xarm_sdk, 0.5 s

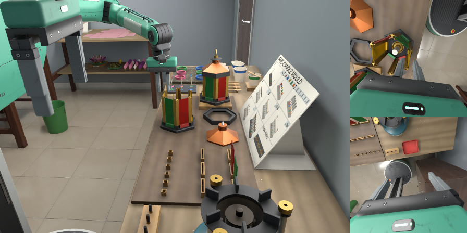R 403 -296 434, 0 0 -100, 0 -100 0, 110. L 460 371 173, 1 0 -100, -100 2 -1, 24. Base. Camera 594 -660 575, -8 89 -45, 100 7 -3
right.set_servo_cartesian([403.2, -296.1, 433.6, 180.0, 0.1, 0.0])
right.set_gripper_position(850)
left.set_servo_cartesian([460.3, 370.9, 173.4, -179.6, -0.1, -91.1])
left.set_gripper_position(185)
base.move(0.0, 0.0, 0.0)

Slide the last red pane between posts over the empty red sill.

right.set_servo_cartesian([404.0, -296.2, 433.3, 180.0, 0.1, 0.0])
left.set_servo_cartesian([522.8, 288.4, 186.2, -179.7, -0.2, -90.6])
left.set_gripper_position(184)
base.move(0.0, 0.1, 0.0)
